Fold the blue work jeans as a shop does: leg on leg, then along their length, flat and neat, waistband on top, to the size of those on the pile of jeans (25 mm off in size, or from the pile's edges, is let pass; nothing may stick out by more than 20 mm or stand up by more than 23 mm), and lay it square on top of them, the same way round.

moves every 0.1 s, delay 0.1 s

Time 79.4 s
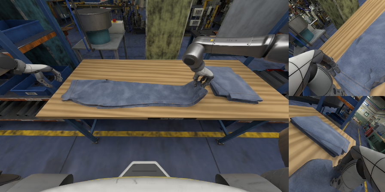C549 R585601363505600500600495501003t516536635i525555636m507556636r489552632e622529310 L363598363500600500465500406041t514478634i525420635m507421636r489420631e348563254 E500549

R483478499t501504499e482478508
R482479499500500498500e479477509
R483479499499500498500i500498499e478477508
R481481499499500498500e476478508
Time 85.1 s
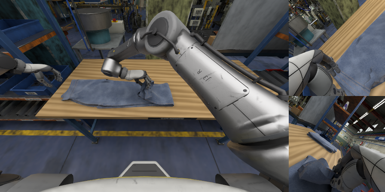C549 R504604363547588499588453500003t516536635i526555636m507556636r489552632e517526323 L364598363500600500465500406041t514478634i525420635m507421636r489420631e349563254 E500549

R487520498501500498500
R488517498e479527492
R491513499e482520492
R494509499500499500500e485516493
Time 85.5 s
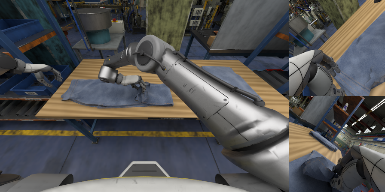C549 R498613363550587500587450500004t516536635i526555636m507556636r489552632e510537320 L364598363500600500465500406041t514478634i525420635m507421636r489420631e349563254 E500549

R498504499
hold
hold
hold
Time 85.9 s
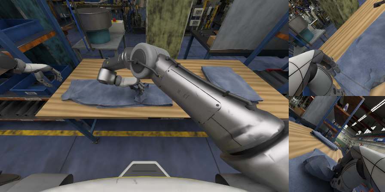C549 R496615363550587500587450501004t516536635i526555636m507556636r489552632e507540319 L364598363500600500465500406041t514478634i525420635m507421636r489420631e349563254 E500549

hold
hold
R502499498
R503499498
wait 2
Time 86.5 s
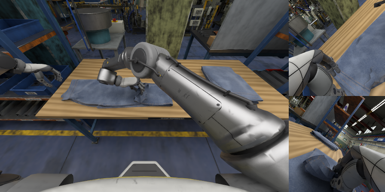C549 R496615363550587500587450501003t516536635i526555636m507556636r489552632e507539319 L364598363500600500465500406041t514478634i525420635m507421636r489420631e349563254 E500549

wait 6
R501499499500500501500
R500500499500500503500
R499501499500500505500e506504505
R498503498500500507500e508502506
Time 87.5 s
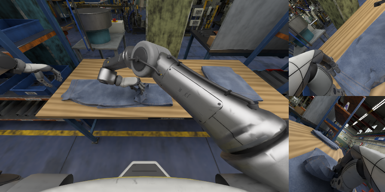C549 R496615363548588500588452501004t516536635i526555636m507556636r489552632e507539319 L364598363500600500465500406041t514478634i525420635m507421636r489420631e349563254 E500549

R497504498500501509500e513501507
R496504498500501510500e515502508
R496504499500500510500e517504509
R496505499500500511500e516504509
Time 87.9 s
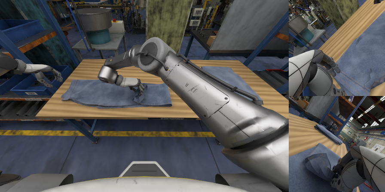C549 R494618363538592500592462500004t516536635i526555636m507556636r489552632e513539323 L364598363500600500465500406041t514478634i525420635m507421636r489420631e349563254 E500549

R496504499500500511500
R496505498500500511500
R497503499500500509500
R498503499500500508500
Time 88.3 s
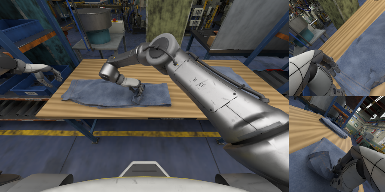C549 R491620363522598500598478500004t516536635i526555636m507556636r489552632e520538326 L364598363500600500465500406041t514478634i525420635m507421636r489420631e349563254 E500549

R498503499500500507500
R499501498500500505500
R500500499
R500499499500500501500
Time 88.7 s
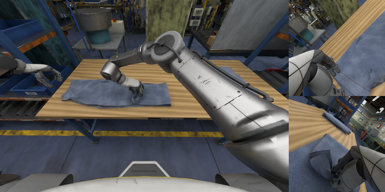C549 R489622363514599500599486500004t516536635i526555636m507556636r489552632e523537327 L364598363500600500465500406041t514478634i525420635m507421636r489420631e348563254 E500549

hold
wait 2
R501499499500500501500t500503500i499500500m500500499r500501500e497498498
R500499499500500502500t500498500i500508501m500507500r499509500e499499499
R499499498500500503500t499494500i501519502m500514500r500517500e501499500
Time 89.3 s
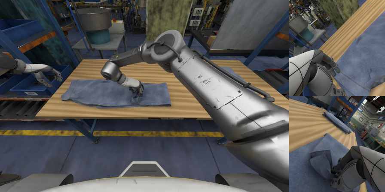C549 R489622363513599500599487500005t516536635i525556636m507557635r489553632e523536327 L364598363500600500465500406041t514478634i525420635m507421636r489420631e348563254 E500549

R500499498500500504500t499492499i500518500m500515500r500519500e503501502
R500499499500500504500i499511499
R500499499500500503500r500507500
R499499499500500503500t500499500
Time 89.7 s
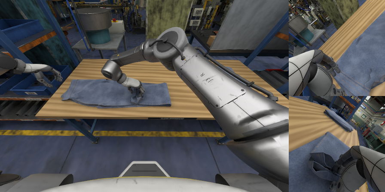C549 R488622363509600500600491500028t515529634i525573636m507572635r489572632e525535328 L364598363500600500465500406041t514478634i525420635m507421636r489420631e349563254 E500549

R499499499500500503500
hold
hold
hold
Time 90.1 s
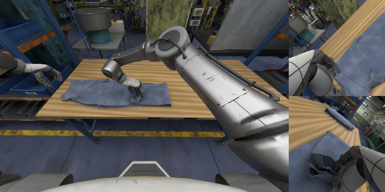C549 R488622363506600500600494500030t515527634i525574636m507574635r489574632e527534328 L364598363500600500465500406041t514478634i525420635m507421636r489420631e349563254 E500549

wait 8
R499499499500500503500
R497499499500500505500
R494498499500500508500
R491498498500500510500
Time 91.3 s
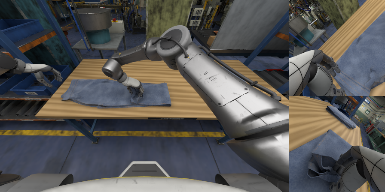C549 R486622363501600500600499500030t515527634i525574636m507574635r489574632e528534329 L364598363500600500465500406041t514478634i525420635m507421636r489420631e349563254 E500549

R488498498500500512500
R486499499500500511500
R485499499500500509500
R484499499500500506500
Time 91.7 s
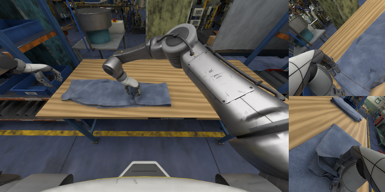C549 R481621363488599500599512500030t515527634i525574636m507574635r489574632e532533330 L364598363500600500465500406041t514478634i525420635m507421636r489420631e348563254 E500549

R483499499500500505500
R483499498500500504500
R484499499501500504500
R484499499501500504500
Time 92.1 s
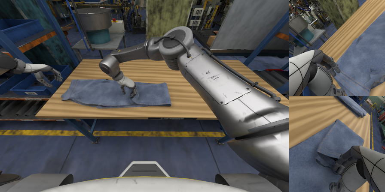C549 R472621362480598499598520500030t515527634i525574636m507574635r489574632e529535329 L364598363500600500465500406041t514478634i525420635m507421636r489420631e349563254 E500549

R484498499500500504500
R485497498500500504500
R491491499500499502500
R496485499500498500500
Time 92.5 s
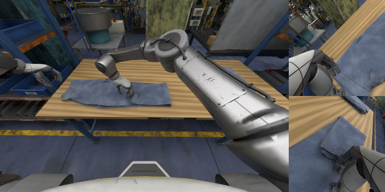C549 R466621363475597500597525500030t515527634i525574636m507574635r489574632e526536328 L364598363500600500465500406041t514478634i525420635m507421636r489420631e349563254 E500549

R499481499501497499500
R500480499501497499500
R500480499500497498500
R499481499500498498500
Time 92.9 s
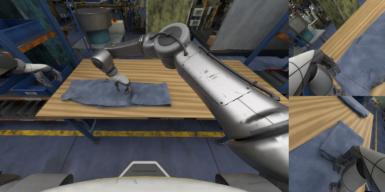C549 R465613363477597499597523504030t515527634i525574636m507574635r489574632e525532328 L364598363500600500465500406041t514478634i525420635m507421636r489420631e349563254 E500549

R499483499500498498500
R500485499500498499500
R500488499500498499500
R501491499
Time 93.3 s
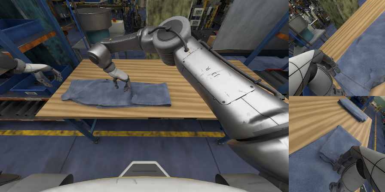C549 R464607363479598498597521507030t515527634i525574636m507574635r489574632e524528326 L364598363500600500465500406041t514478634i525420635m507421636r489420631e349563254 E500549

hold
R501498499
hold
hold
R507497498501497500500
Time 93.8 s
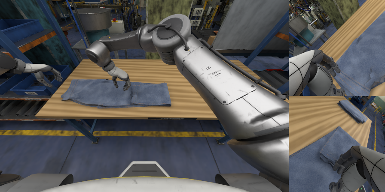C549 R464605363480598498598521508030t515527634i525574636m507574635r489574632e523527326 L364598363500600500465500406041t514478634i525420635m507421636r489420631e349563254 E500549

R514495498501494499500
R523491499501491499500
R530488498501489498500
R537486498502486497500
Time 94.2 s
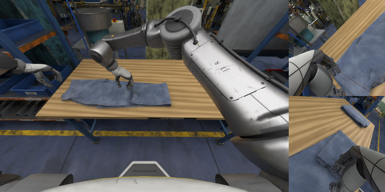C549 R470603363481598498597519517030t515527634i525574636m507574635r489574632e529523327 L364598363500600500465500406041t514478634i525420635m507421636r489420631e349563254 E500549

R541485498502483497500
R543484498502482497500
R543484498501483496500
R543484498501483496500e537476495
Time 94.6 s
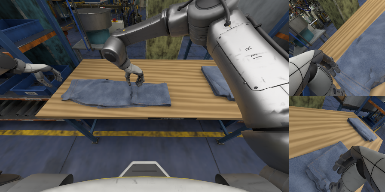C549 R487598362485599497590515540030t515527634i525574636m507574635r489574632e545513328 L364598363500600500465500406041t514478634i525420635m507421636r489420631e348563254 E500549

R543484498502482496500
R543484497502483496500
R543484498502483497500
R543484498501483497500
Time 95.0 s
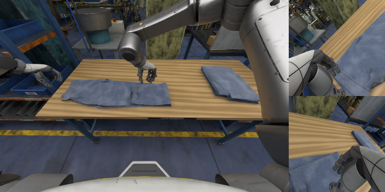C549 R502592362491600497580509560030t515527634i525574636m507574635r489574632e562503325 L364598363500600500465500406041t514478634i525420635m507421636r489420631e348563254 E500549

R543484498502483496500
R543484497502483496500
R542485497502483497500
R539487498501484497500e541491481
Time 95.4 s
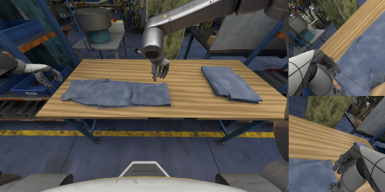C549 R520586361496600498563504578030t515527634i525574636m507574635r489574632e581496319 L363598363500600500465500406041t514478634i525420635m507421636r489420631e348563254 E500549

R534488498501486497500e535492481
R526490498501490498500
R518493498501493499500
R510496499
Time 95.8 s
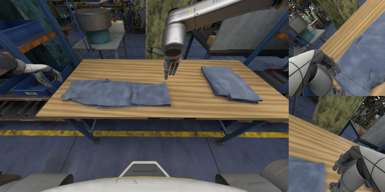C549 R534581361500600500546501589030t515527634i525574636m507574635r489574632e596493311 L363598363500600500465500406041t514478634i525420635m507421636r489420631e348563254 E500549

hold
hold
hold
hold
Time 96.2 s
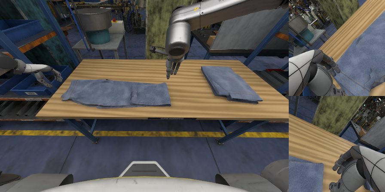C549 R536581361500600500543500590030t515527634i525574636m507574635r489574632e599493309 L363598363500600500465500406041t514478634i525420635m507421636r489420631e348563254 E500549

R498501499500502500500t500502500i500497500m500498500r500497500
R494504499500505500500t501505500i500494500m500495500r500495500
R489506500500509500500t500504499i500497499m500499499
R485508500500511500500t500501500i500498500m500499500r500498500
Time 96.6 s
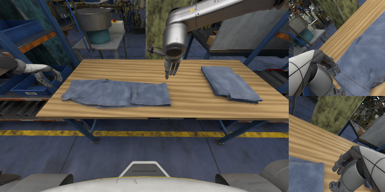C549 R534582361500600500547500588024t515531634i525570636m507570635r489571632e597493311 L363598363500600500465500406041t514478634i525420635m507421636r489420631e348563254 E500549

R482510500501514500500i500499500
R480512499501516500500t500505499i500495499m500497500
R479513499500517500500t500500501i500499500m500499500
R478513500500517500500t500501500i500499500
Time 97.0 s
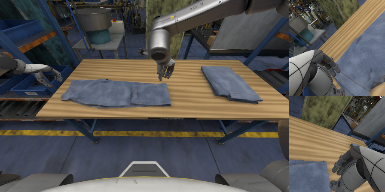C549 R527586361500600500562500578021t515532634i525568635m507570635r489570632e585495317 L363598363500600500465500406041t514478634i525420635m507421636r489420631e348563254 E500549

R478512500500517500500t500506498i499497499m500498499
R478512500500517500500t500501500i500501500m500499500
R479512499500516500500
R479513500500516500500
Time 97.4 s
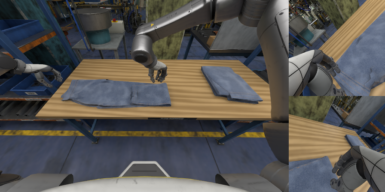C549 R518591361500600500580500560015t516536633i524566635m507568635r489570632e570500323 L363598363500600500465500406041t514478634i525420635m507421636r489420631e348563254 E500549

R479513500500517500500
R478513500500517500500t500499500
R477515500501517500500
R475519500501517500500e464523506
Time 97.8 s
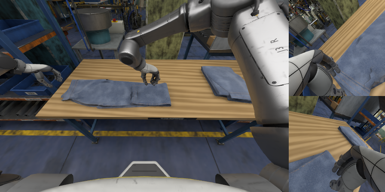C549 R509597362501600499592500540019t516533634i525568635m507568635r489570632e557507327 L363598363500600500465500406041t514478634i525420635m507421636r489420631e348563254 E500549

R474522501500516501500
R474523501500516501500
R476522501500515501500
R479519500501513500500
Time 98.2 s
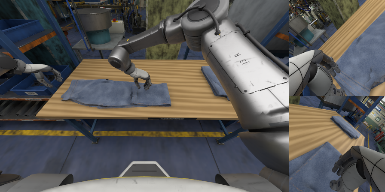C549 R498606363500600499599500516020t516532634i525568635m507568635r489570632e543518330 L364598363500600500465500406041t514478634i525420635m507421636r489420631e349563254 E500549

R484514500501510500500
R490510499501507500500
R496504499
R499501499
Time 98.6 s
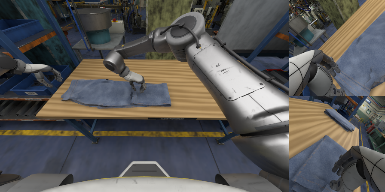C549 R490612363501600500600499500020t516532634i525568635m507568635r489570632e534527330 L364598363500600500465500406041t514478634i525420635m507421636r489420631e349563254 E500549

hold
R501499499500500501500
hold
R501501499
R500504498
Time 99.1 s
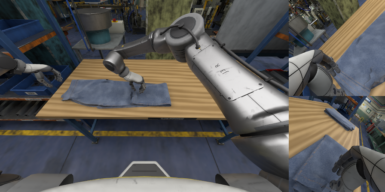C549 R490613363500600500600500500020t516532634i525568635m507568635r489570632e534527330 L364598363500600500465500406041t514478634i525420635m507421636r489420631e349563254 E500549

R500507498
R500509497
R499511497
R498513496
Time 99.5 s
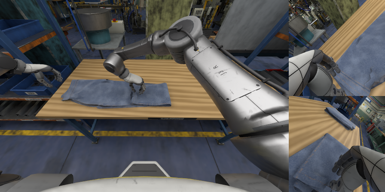C549 R490616363500600500600500500020t516532634i525568635m507568635r489570632e533529330 L364598363500600500465500406041t514478634i525420635m507421636r489420631e349563254 E500549

R499514497
R500514498
R501513499
R501511499
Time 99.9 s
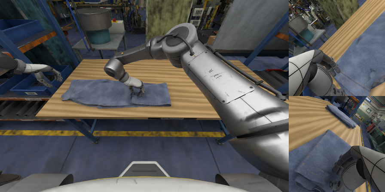C549 R489621362500600500600500500020t516532634i525568635m507568635r489570632e532533330 L364598363500600500465500406041t514478634i525420635m507421636r489420631e349563254 E500549

R501508498
R501506498
hold
R501503499
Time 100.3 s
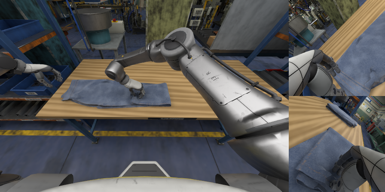C549 R489625362500600500600500500020t516532634i525568635m507568635r489570632e531536330 L364598363500600500465500406041t514478634i525420635m507421636r489420631e349563254 E500549

hold
Ri500501500
Rt500498501i500503501m499503501r500502500
R500503499t499494501i500508501m499508501r500505500
R498503499t498489500i500513500m499513500r500509500
R497503498t497484499i500517499m499517500r500511500
R497503498t497479499i500520499m500519500r500512500
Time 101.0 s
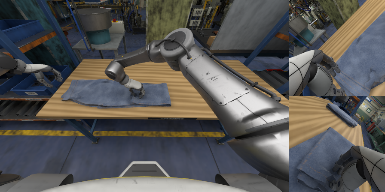C548 R488625362500600500600500500026t515531634i524573635m506573635r489574632e531536330 L364598363500600500465500406041t514478634i525420635m507421636r489420631e349563254 E500549

R498503499t496476499i500521499m500520500r500514499
R498502499t496476499i500520499m500519500r500515499
R498502499t498484498i500515499m500515500r500512499
R498502498t499495500i500503501m501506501r500504500
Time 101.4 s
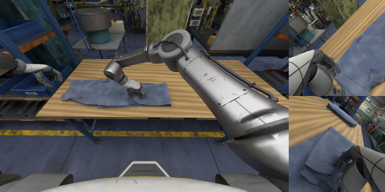C549 R487625362500600500600500500066t512509633i524592634m506592634r489589631e529537330 L364598363500600500465500406041t514478634i525420635m507421636r489420631e349563254 E500549

R498501498t501513502i500489502m501495502r500493501
R498501499t502523501i500483501m500490501r500491501
R497501499t502523500i500483500m500490500
R496502499t500515499
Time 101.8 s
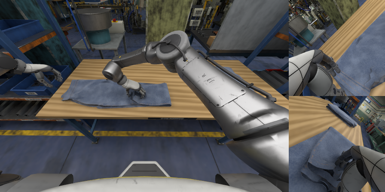C548 R486625362501600500600499500067t512511634i524593635m506596635r489590631e528537329 L364598363500600500465500406041t514478634i525420635m507421636r489420631e348563254 E500549

R495502499t500509499i500489500m500491500r500495500
R495502499t499502500r500492500
Rt499499500m500492500r500491500
Rt499498500i500495500m500494500r500493500
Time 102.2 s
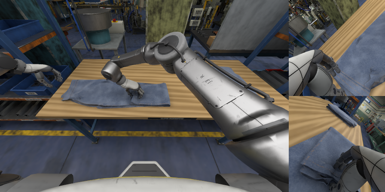C548 R484625362501600500600499500043t515526633i525582635m506588635r489584632e526538329 L364598363500600500465500406041t514478634i525420635m507421636r489420631e348563254 E500549

Rt499498500r500495500
Rt499498500i500497500
R499502498
R499500498t499498501r500498500
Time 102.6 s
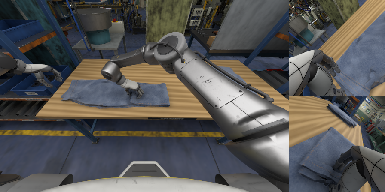C548 R484625362501600500600499500044t514523633i525580635m506585635r489577632e526538329 L364598363500600500465500406041t514478634i525420635m507421636r489420631e348563254 E500549

R499497498i500498500
R500492499
R500486499i500497500m500498501r500499500
R503481499m500498501r500499500
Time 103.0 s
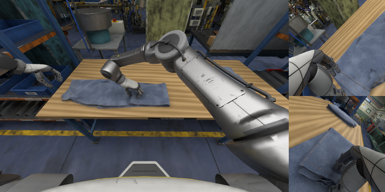C549 R484623362501600500600499500044t514521634i525579636m506582635r489575632e526537329 L364598363500600500465500406041t514478634i525420635m507421636r489420631e349563254 E500549

R508479500i500498500r500498500
R512479501t500498500i500505500m500501500r500508500
R514483501t499495500i500509500m500505500r500513500
R514486501t499492500i500512500m500509500r500514500
